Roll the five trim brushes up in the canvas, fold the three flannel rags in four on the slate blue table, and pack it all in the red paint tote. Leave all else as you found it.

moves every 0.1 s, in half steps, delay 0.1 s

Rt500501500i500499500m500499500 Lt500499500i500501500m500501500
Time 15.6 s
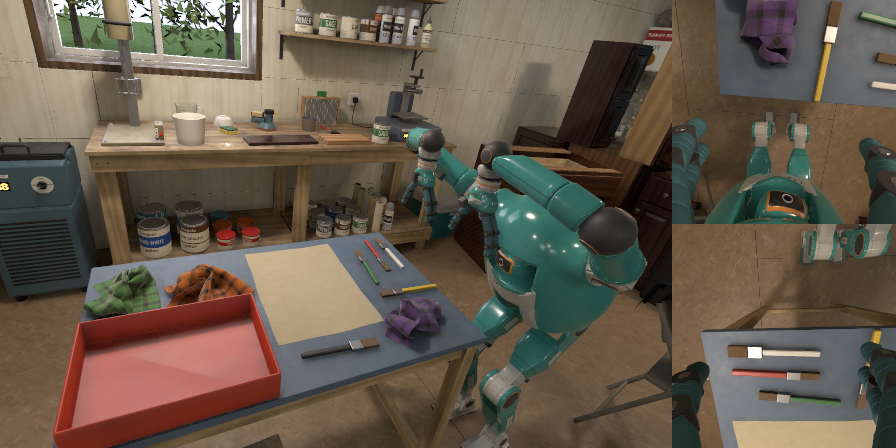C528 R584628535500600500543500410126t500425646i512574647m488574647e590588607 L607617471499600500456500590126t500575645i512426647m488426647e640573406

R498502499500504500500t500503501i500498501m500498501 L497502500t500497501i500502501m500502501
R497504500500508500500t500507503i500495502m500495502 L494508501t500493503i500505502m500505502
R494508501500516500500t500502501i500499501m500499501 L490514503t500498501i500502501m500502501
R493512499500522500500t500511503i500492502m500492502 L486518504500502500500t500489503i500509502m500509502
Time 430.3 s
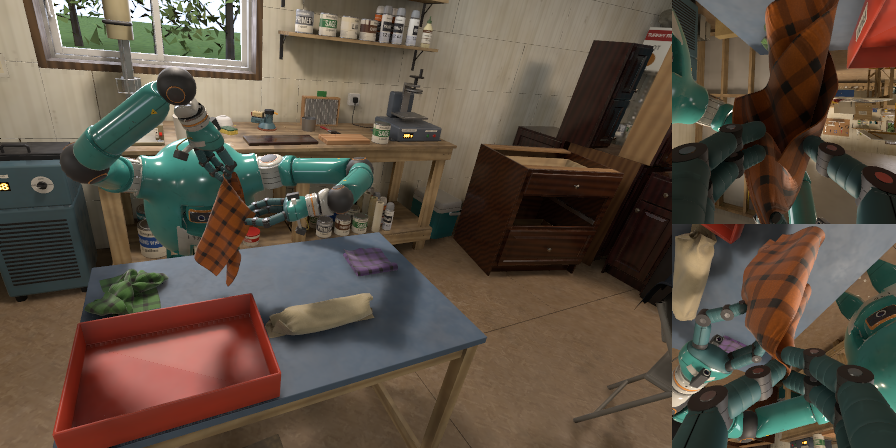C528 R442586463528588538414506550000t500493644i512506646m488506645e368582448 L458613464404526487513500401033t500526645i512476647m488476647e531603543

Lt500503500i500497500m500497500
Li500497500m500497500
hold
Lt500502500i500498500m500498500
L504500501i500498500m500498500
L510498500
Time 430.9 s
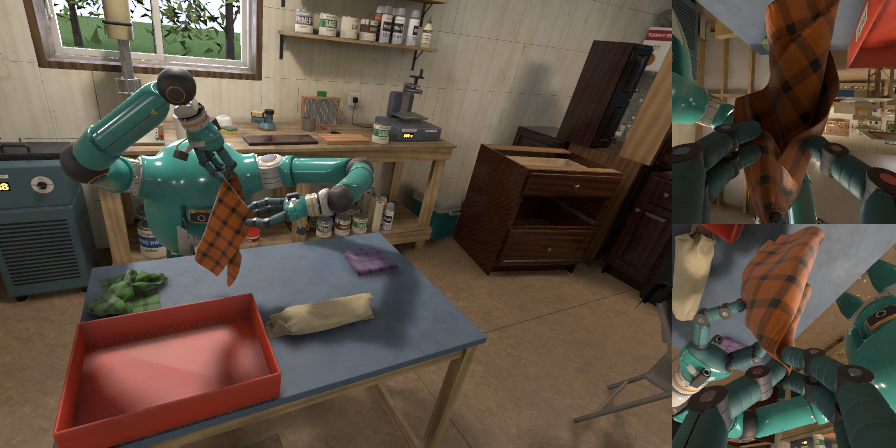C528 R442586463528588538414506550000t500493644i512506646m488506645e368582448 L458613464404526487513500401041t500529645i512472647m488472647e531603543

L517496501t500503500i500496500m500496500
L523494503t500502500i500498500m500498500
L525492504t500505500i500495500m500495500
L525492504t500502500i500498500m500498500
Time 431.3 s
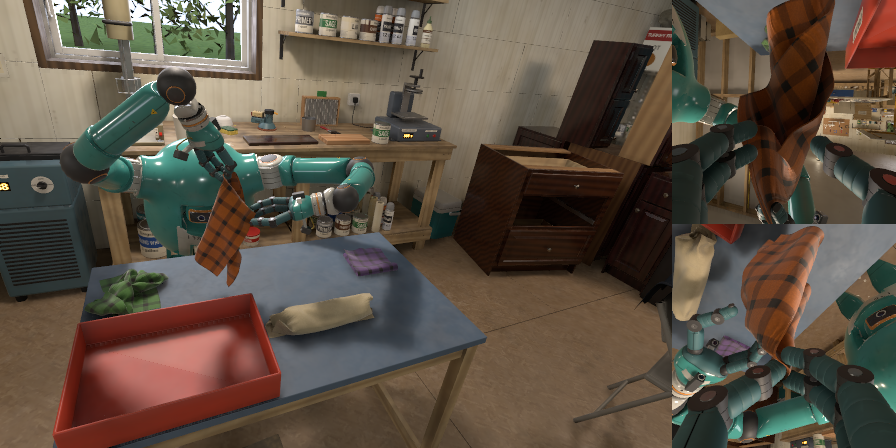C528 R442586463528588538414506550000t500493644i512506646m488506645e368582448 L463611465404526487513500401047t500533645i512468647m488468647e532602545

L523494503t500505500i500495500m500495500
L524494501t500502500i500498500m500498500
L520496503t500505500i500495500m500495500
L516496502m500497500
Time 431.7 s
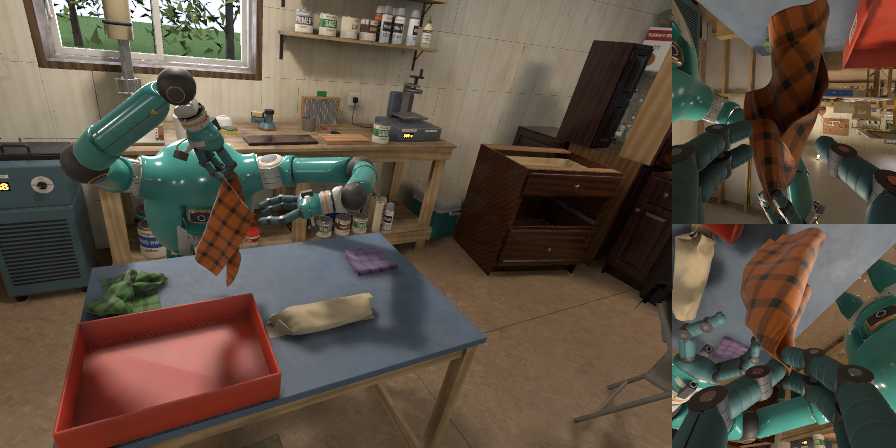C528 R442586463528588538414506550000t500493644i512506646m488506645e368582448 L467610465404526487513500401054t500536645i512465647m488465647e532602546

hold
Li500499500
L500500500
hold
Lt500499500i500501500m500501500
L499502504499496502500
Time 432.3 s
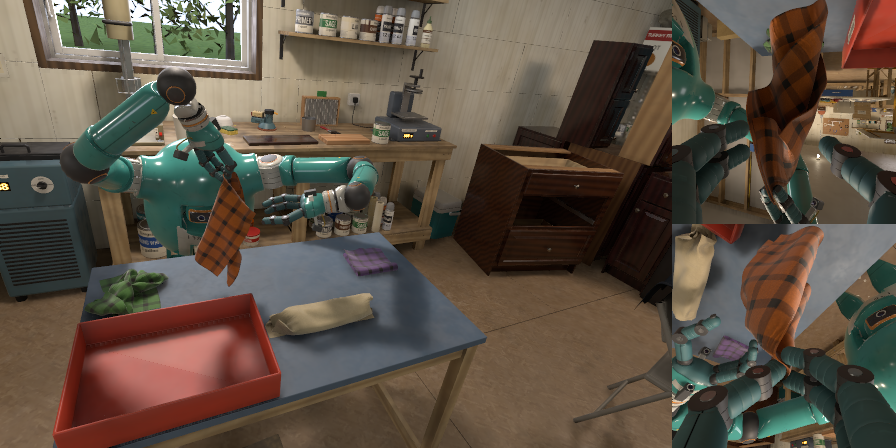C528 R442586463528588538414506550000t500493644i512506646m488506645e368582448 L469610466404526487513500401060t500539645i512462647m488463647e532602546

L496506512499492502500t500498500i500502500m500502500
L491510524499486504500t500496500i500503500m500503500
L488512531499482504500t500499500i500501500m500501500
L487516536499480504500t500498500i500502500m500502500
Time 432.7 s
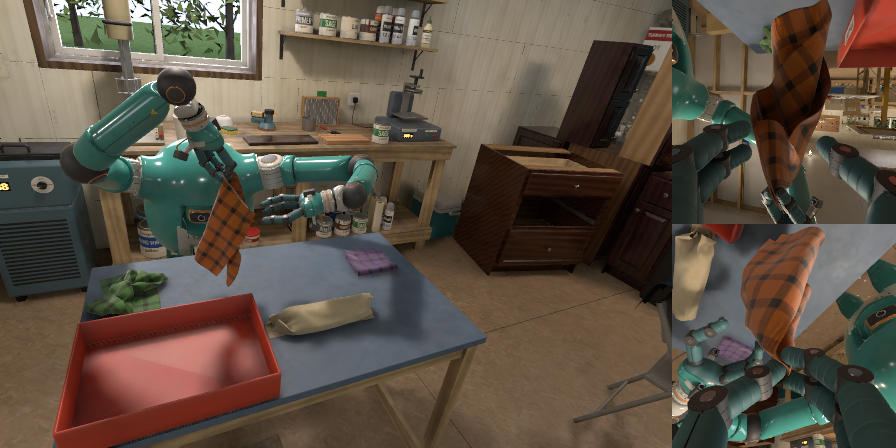C528 R442586463528588538414506550000t500493644i512506646m488506645e368582448 L467611469405524480521500402055t500537645i512464647m488465647e533602552

L487516536498480506500t500490499i500508499m500508499
L489516537498480506500t500495500i500505500m500505500
L489516537498480506500m500503500
L489514530499482504500t500492498i500507499m500507499
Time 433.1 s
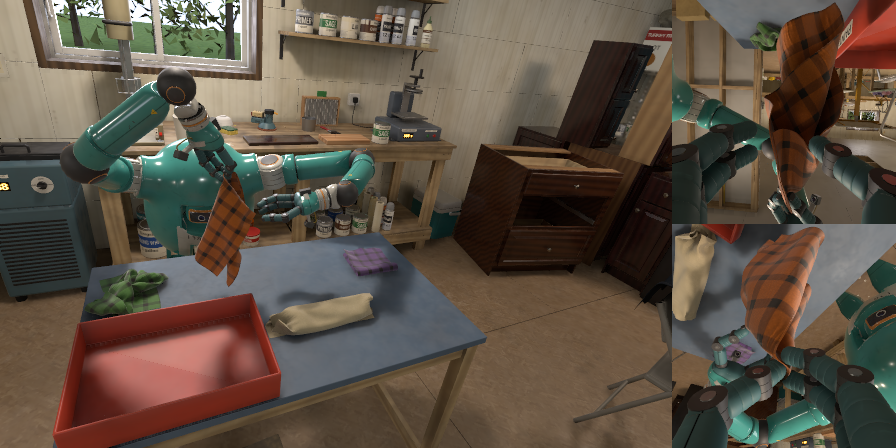C528 R442586463528588538414506550000t500493644i512506646m488506645e368582448 L465615476408520465536499407044t500531645i512469646m488470646e534601567

L490510523500488503500t500499500i500501500m500501500
L494506513499494502500
hold
L502502501500500500500i500499500
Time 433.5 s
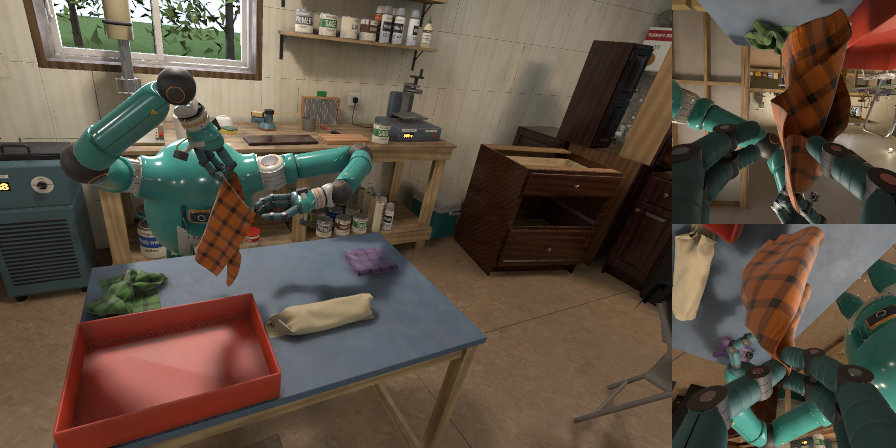C528 R442586463528588538414506550000t500493644i512506646m488506645e368582448 L463617480411517457543499410041t500529645i512471646m488471646e533600577

L500500500
Li500501500
L492500497
L485502493t500499500m500501500
L476504489t500498500i500501500m500502500
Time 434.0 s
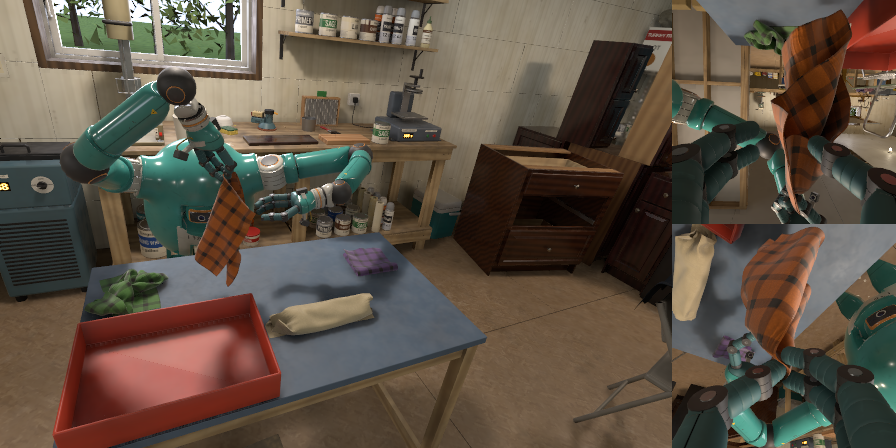C528 R442586463528588538414506550000t500493644i512506646m488506645e368582448 L462617480411517457543500410041t500529645i512471646m488471646e533600575

L467506484t500500501m500501500
L458508482t500497500i500503500m500502500
L458508482t500499500i500500501m500501500
L467506484t500497499i500502500m500502500
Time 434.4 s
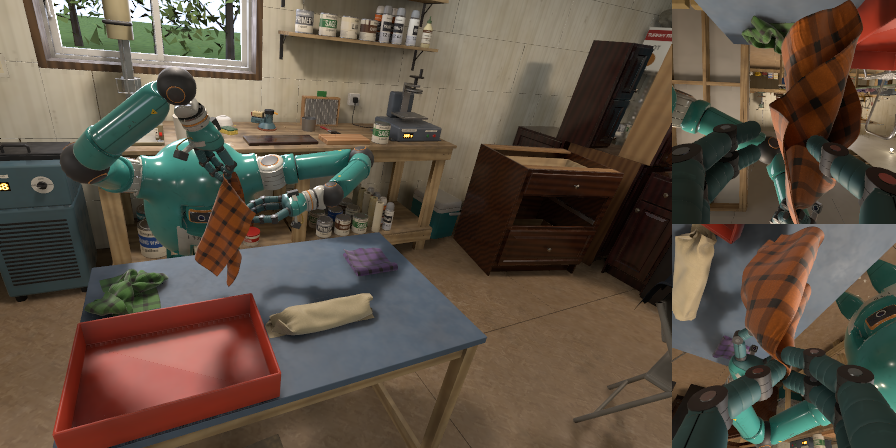C528 R442586463528588538414506550000t500493644i512506646m488506645e368582448 L456618477411518458543500410039t500528646i512472646m488473646e534601570

L474504487t500499500i500501500m500501500
L484502495t500500501e500496490
Lt500501500
L500500500t500501500
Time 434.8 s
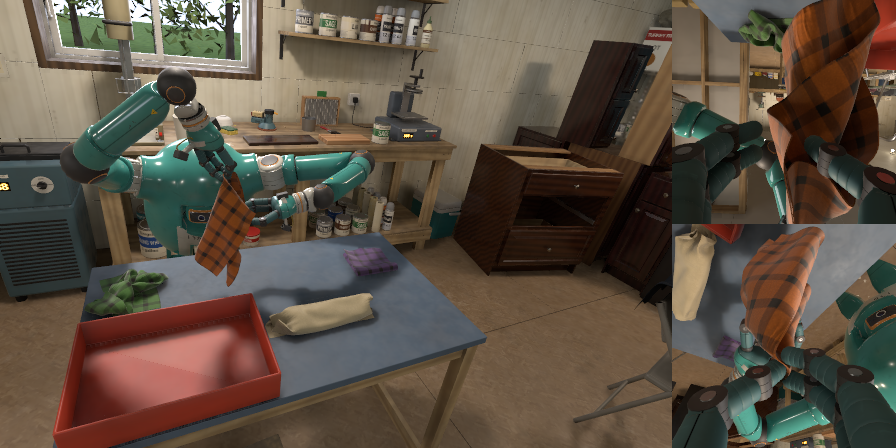C528 R442586463528588538414506550000t500493644i512506646m488506645e368582448 L450619474411518458543500410036t500527646i512474647m488474646e534602565

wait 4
Lt500499500
Lt500493498i500505499m500505499
Lt500497500i500503500m500503500
Lt500492498i500506499m500506499
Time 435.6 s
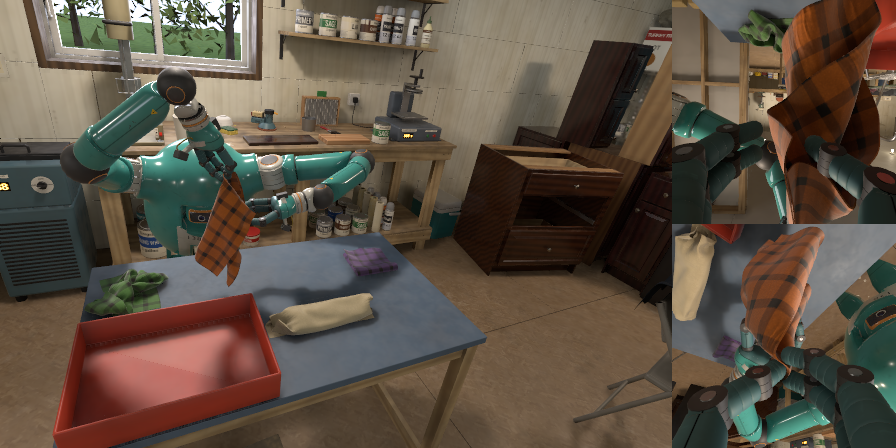C528 R442586463528588538414506550000t500493644i512506646m488506645e368582448 L450619474411518457543500410031t500524645i512476646m488476646e534602565

Lt500501501i500500501m500499501
Lm500499501
Lt500502501i500499500
Lt500495499i500504499m500504499
Lt500499500i500502500m500501500
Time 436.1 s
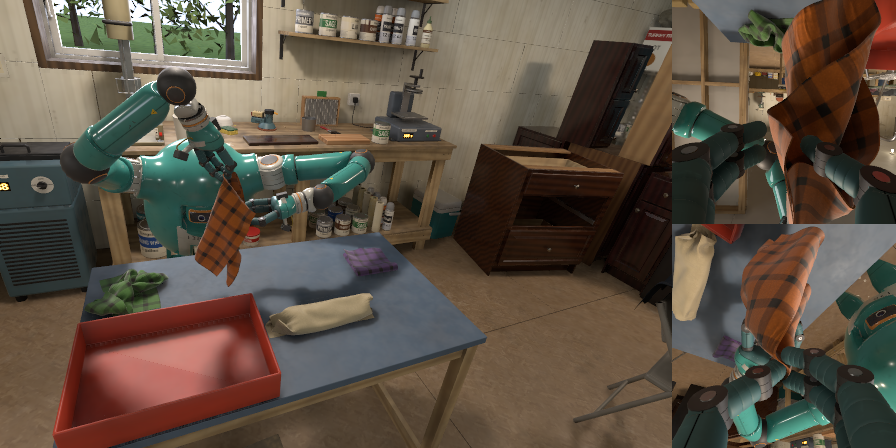C528 R442586463528588538414506550000t500493644i512506646m488506645e368582448 L450619474411518457543500410029t500523645i512477647m488477647e534602565

Lt500493498i500506498m500506498
Lt500499501i500503501m500503501
Lt500496499i500503499m500504499
Lt500502501i500499501m500499501
